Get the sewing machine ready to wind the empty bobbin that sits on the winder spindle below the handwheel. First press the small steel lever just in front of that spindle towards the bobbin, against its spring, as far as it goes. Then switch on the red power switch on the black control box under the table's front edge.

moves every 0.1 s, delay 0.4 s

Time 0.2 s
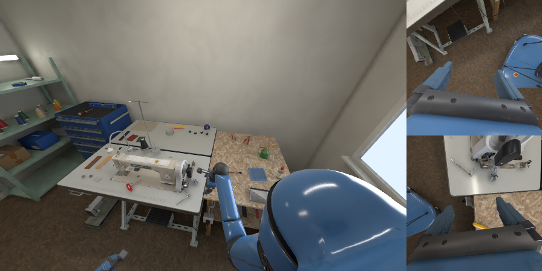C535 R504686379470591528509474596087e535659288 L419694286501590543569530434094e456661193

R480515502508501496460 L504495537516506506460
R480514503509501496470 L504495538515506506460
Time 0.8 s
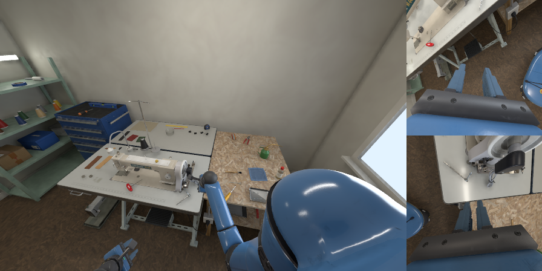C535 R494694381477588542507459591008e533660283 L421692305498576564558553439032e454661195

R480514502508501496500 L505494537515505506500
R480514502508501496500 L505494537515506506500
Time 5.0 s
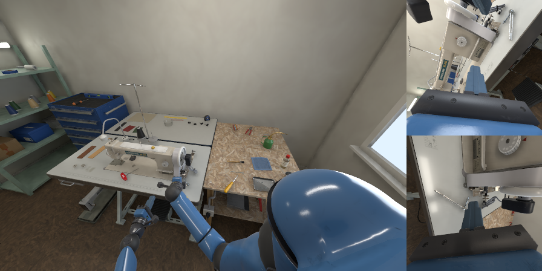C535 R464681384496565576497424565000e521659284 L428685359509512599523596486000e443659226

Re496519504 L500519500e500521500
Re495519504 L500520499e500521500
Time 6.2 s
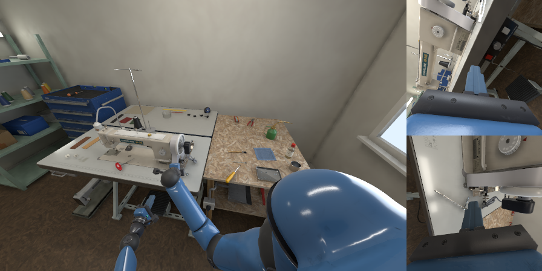C535 R464655384496565576497424565000e516655289 L428684359509512599523596486000e444659226

L500506500e500507500
L500505500e500505500
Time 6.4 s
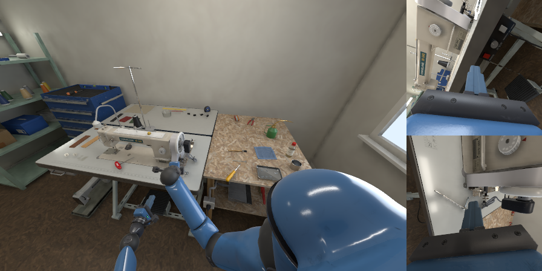C535 R464652384496565576497424565000e514655291 L428684359509512599523596486000e444660225

L500503500e500503500
hold
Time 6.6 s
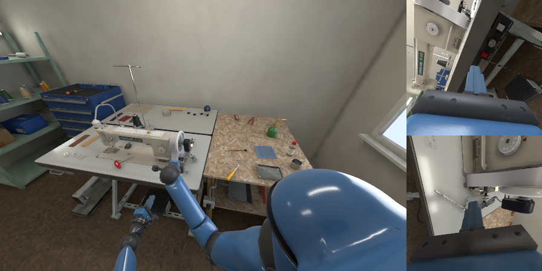C535 R464650384496565576497424565000e514654291 L428684359509512599523596486000e444659226

hold
R500509508
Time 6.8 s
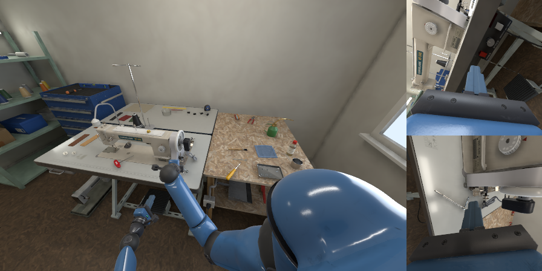C535 R464649384496565576497424565000e513654292 L428683359509512599523596486000e444659225

R499518517
R499525527 L500501500
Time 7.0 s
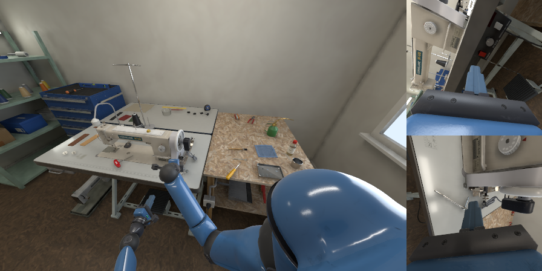C535 R464648384496565576497424565000e513654292 L428683359509512599523596486000e444660226

R499530532501500500500
R498528530
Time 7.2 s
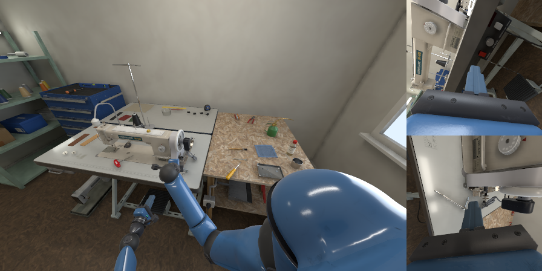C535 R464650386496565576497424565000e513654292 L428683359509512599523596486000e444660226

R499521524
R500513518
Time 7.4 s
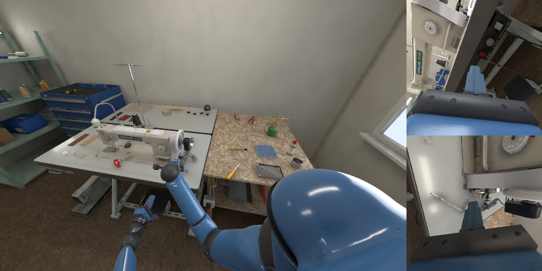C535 R463655391496565576497424565000e513654294 L428683359509512599523596486000e444660226

R501507514
R501502511
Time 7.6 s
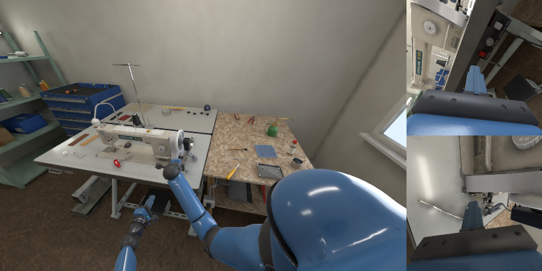C535 R463660396497564577497423564000e513653295 L428684359509512599523596486000e444660225

R502500509
R502500508
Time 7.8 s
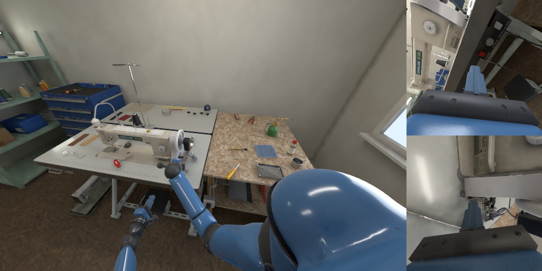C535 R463665402496564577497423564000e513652298 L428684359509512599523596486000e444660226

R502500507
R501500504
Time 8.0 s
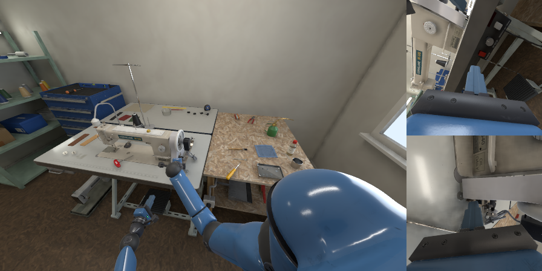C535 R463665405496564577497423564000e512651300 L428684359509512599523596486000e444660226

hold
hold
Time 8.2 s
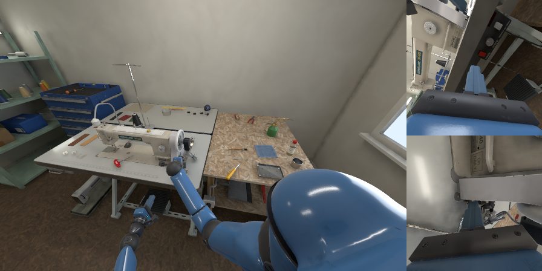C535 R464665406496564577497423564000e512651300 L428684359509512599523596486000e444660226

R500499498 L502503509501502504500
R499498493 L505507519501503507500
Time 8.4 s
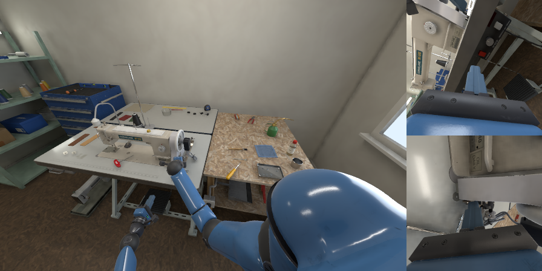C535 R464665407496564576497423564000e512651301 L428683359509512599523596486000e444660226

R498495485 L508510528501505510500
R499491478 L509512533501506513500
R500484475 L509510534502505513500
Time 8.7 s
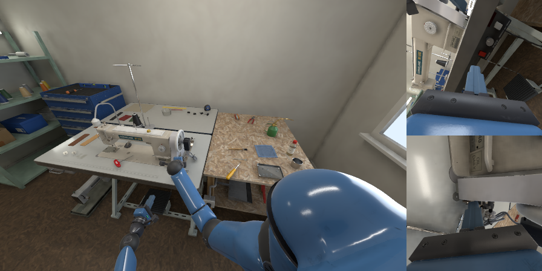C535 R464665407496564576497423564000e512651301 L428683359509512599523596486000e444660226

R501479475 L508509532501504510500
R502477474 L507506528500502506500
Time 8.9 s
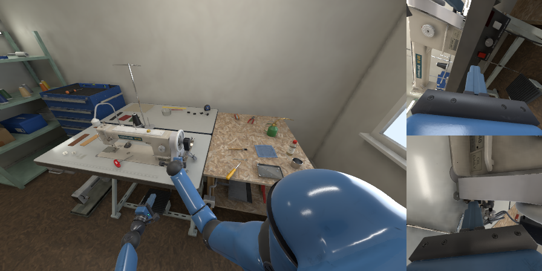C535 R463665404496564577497423564000e513652299 L429686364511512599516598486000e442657234

R502477474 L505503523
R502476474 L504500517
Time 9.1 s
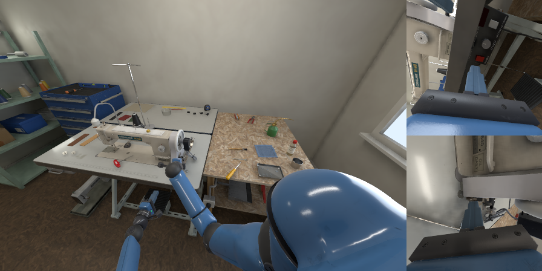C535 R463662399496564577497423564000e513653296 L432688372515512598505599487000e440653243

R502477475 L502498511
R502481479 L502499508
